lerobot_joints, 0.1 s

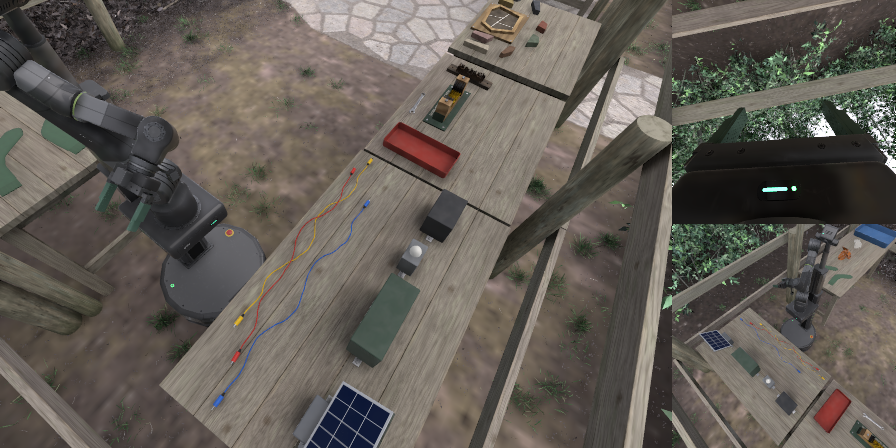R joints -28 -22 132 -59 96 -56, 226 -165 382, 15 -88 -45, 99 10 12, 110. Torso joints 482. Base. Camera 870 -195 1087, -27 43 -86, 80 60 5
{"j1.pos": -27.6, "j2.pos": -21.8, "j3.pos": 132.2, "j4.pos": -58.5, "j5.pos": 96.0, "j6.pos": -56.0, "grip.pos": 100, "t1.pos": 481.6, "forward.pos": 0.0, "left.pos": 0.0, "turn_left.pos": 0.0}

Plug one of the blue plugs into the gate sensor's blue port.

{"j1.pos": -27.6, "j2.pos": -21.8, "j3.pos": 132.2, "j4.pos": -58.5, "j5.pos": 95.9, "j6.pos": -56.0, "grip.pos": 100, "t1.pos": 481.6, "forward.pos": 0.0, "left.pos": 0.0, "turn_left.pos": 0.0}
